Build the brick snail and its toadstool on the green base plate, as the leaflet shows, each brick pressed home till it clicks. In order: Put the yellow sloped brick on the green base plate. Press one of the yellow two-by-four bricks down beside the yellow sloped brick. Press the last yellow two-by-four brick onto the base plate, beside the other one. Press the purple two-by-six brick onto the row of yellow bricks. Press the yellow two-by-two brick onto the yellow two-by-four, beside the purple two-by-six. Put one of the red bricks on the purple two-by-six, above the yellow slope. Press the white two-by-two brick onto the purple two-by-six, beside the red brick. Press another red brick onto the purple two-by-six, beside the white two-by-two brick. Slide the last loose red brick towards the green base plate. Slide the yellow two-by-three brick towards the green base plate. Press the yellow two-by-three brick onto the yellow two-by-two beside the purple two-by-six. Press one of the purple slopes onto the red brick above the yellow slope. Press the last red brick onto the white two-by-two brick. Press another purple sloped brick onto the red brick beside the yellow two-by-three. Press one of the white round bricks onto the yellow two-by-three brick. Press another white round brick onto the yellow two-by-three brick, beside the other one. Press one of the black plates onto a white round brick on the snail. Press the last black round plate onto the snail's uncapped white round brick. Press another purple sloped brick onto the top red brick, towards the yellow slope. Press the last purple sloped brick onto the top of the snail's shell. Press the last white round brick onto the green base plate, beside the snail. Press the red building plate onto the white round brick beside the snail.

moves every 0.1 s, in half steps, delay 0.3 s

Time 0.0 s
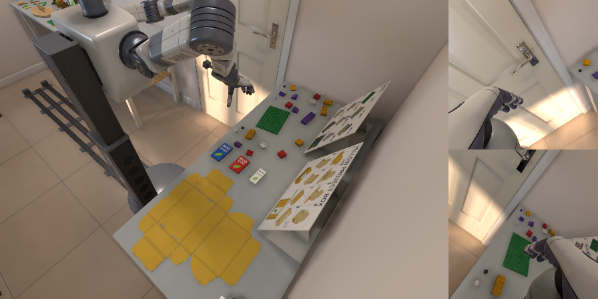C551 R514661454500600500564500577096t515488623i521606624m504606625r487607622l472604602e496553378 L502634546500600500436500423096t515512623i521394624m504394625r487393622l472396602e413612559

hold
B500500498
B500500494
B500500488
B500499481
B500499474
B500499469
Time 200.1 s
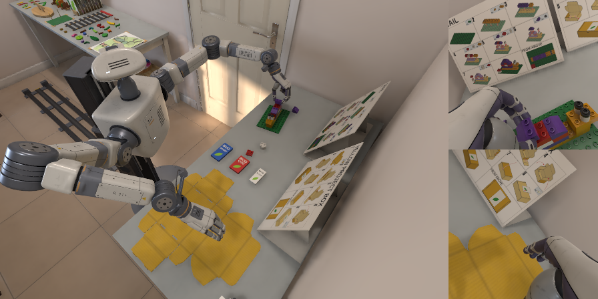C551 R483695326500600500597500477096t515488623i521606624m504606625r487607622l472604602e388606327 L571700496488597478412500548025t516474624i523433625m506434625r490458556l478459551e483658554

hold
hold
L498504499
L498504501
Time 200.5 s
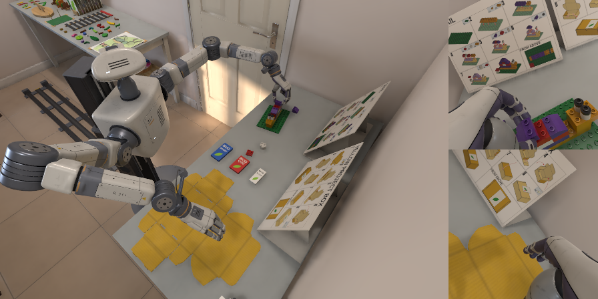C551 R483695326500600500597500477096t515488623i521606624m504606625r487607622l472604602e388606327 L571702496489597478413501549025t516474624i523433625m506434625r490457556l478459551e483658555

hold
L499504502
L500510500
L498524499501500502500
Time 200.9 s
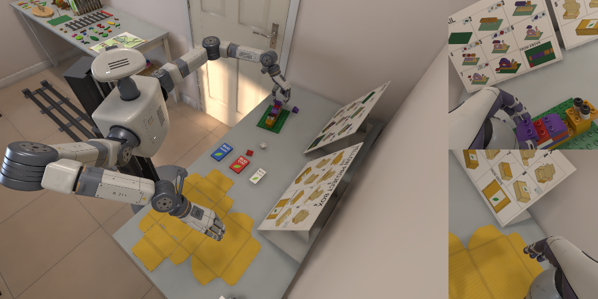C551 R483695326500600500597500477096t515488623i521606624m504606625r487607622l472604602e388606327 L571702496489597478413501549025t516474624i523433625m506434625r490457556l478459551e482658555

L496538501
L496538501503500505500t502468488
Lt503467488
L496534501503502505500
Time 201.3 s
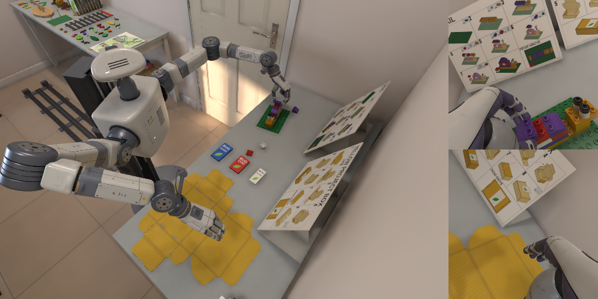C551 R483695326500600500597500477096t515488623i521606624m504606625r487607622l472604602e388606327 L571703496489597478413501549025t516474624i523434625m506434625r490457556l478459551e482659555

hold
hold
L499516502501500502500t502475492i499513497m500512496
L502502501499500502500t501491498i500504499m500504499
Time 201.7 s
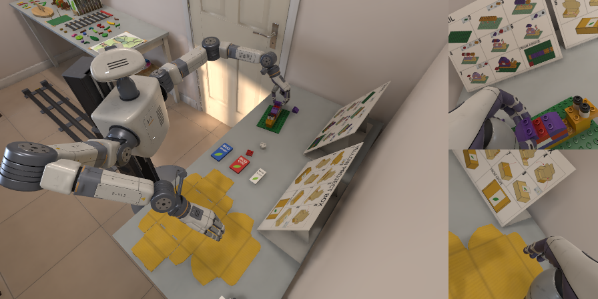C551 R483695326500600500597500477096t515488623i521606624m504606625r487607622l472604602e388606327 L571703496489597478413501549025t516474624i523433625m506434625r490457556l478459551e483659555

L502500501t500501500i500499500m500499500
L502496501500498500500t500503500i499497500m500497500
L506476502501490498500t500504500i499495500m500495500e501480498
L513454504502480499500t499510500i500489500m500489500r500501502l500500503
L523446506502464499500t499510500i501493500m500492500r500502506l500501503
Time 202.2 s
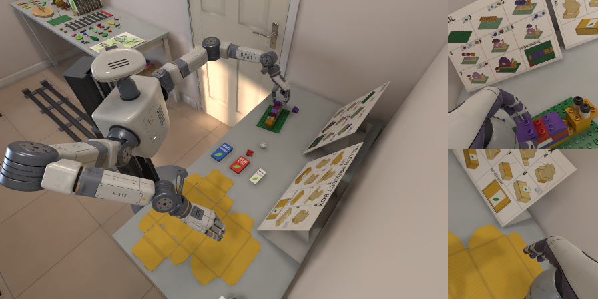C551 R484695326500600500597500477096t515488623i521606624m504606625r487607622l472604602e388606327 L571703496488597478413501549030t516476624i523431625m506432625r490457556l478459551e483659555

L531460509504448499500t499505500r500501504l501502506
L538476513504438499500l500501504
L540488513506436500500t500498500r500500502l500500503
L540498511506434500500l500500502e522468467
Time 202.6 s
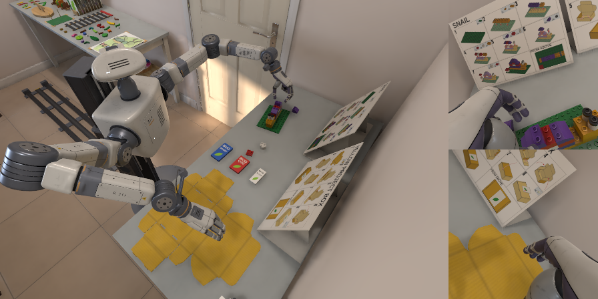C551 R483695326500600500597500477096t515488623i521606624m504606625r487607622l472604602e388606327 L575695497493597477405501532048t515486624i523423625m506422625r490459560l478459554e482653554

L540506511506434500500r500500502e526470459
L540512511506434502500r500500502e533474449
L540518511506434502500r500500502l500500501
L542524512506434502500r500500502
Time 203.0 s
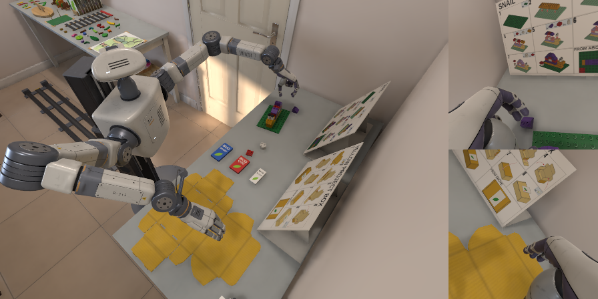C551 R484695326500600500597500477096t515488623i521606624m504606625r487607622l472604602e388606327 L584693500504598481402501482047t515484624i524423625m506422625r490459563l478460558e486647548

L540534511505436504500
L540546511503438503500r500501501
L539556511503442503500r500501501l501501501
L531566509503452503500e541532418
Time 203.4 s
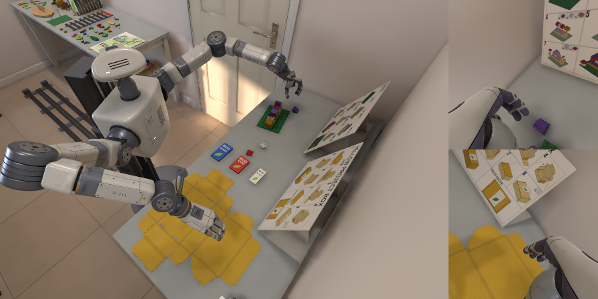C551 R484695326500600500597500477096t515488623i521606624m504606625r487607622l472604602e388606327 L592697503509599487416500445047t515484624i524423625m506422625r490459565l478460559e495646535

L521572506501464502500
L512564503502480501500
L506552502502490501500
L502528501
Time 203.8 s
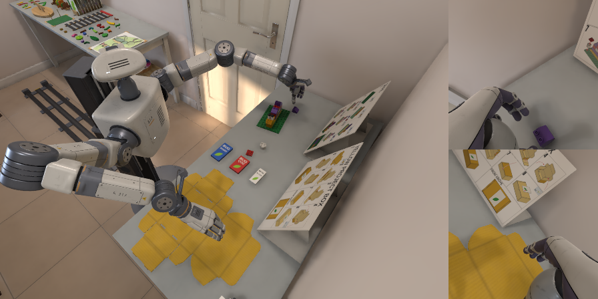C551 R484695326500600500597500477096t515488623i521606624m504606625r487607622l472604602e388606327 L599709505510599493442500418047t515484624i524423625m506422625r490460566l479461560e503652519

L500510500
hold
hold
hold
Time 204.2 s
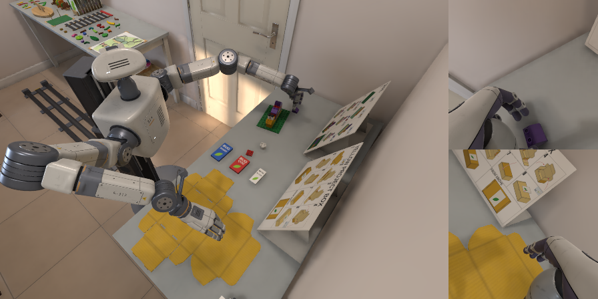C551 R484695326500600500597500477096t515488623i521606624m504606625r487607622l472604602e388606327 L600717505510599494448500414047t515484624i524423625m506422625r490460566l479461560e504656517

L500520500t500495500i500505500m500504500
L500536500
L500536500i500505500m500504500
L500522500t500496500i500504500m500504500
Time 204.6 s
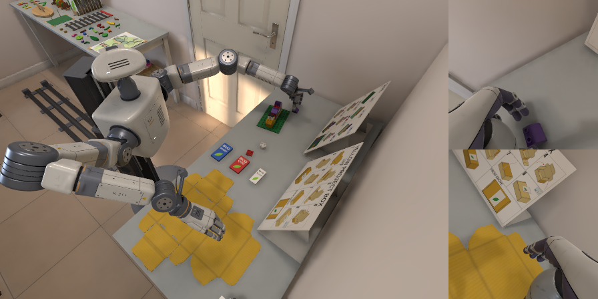C551 R483695326500600500597500477096t515488623i521606624m504606625r487607622l472604602e388606327 L600718505510599494448500415045t515483624i524424625m506423625r490460566l479461560e504657517

L500510500i500504500m501504500
Lt500497500i500504500m501504500
Lt500497500i500504500m500504500
Lt500496500i500504500m500504500
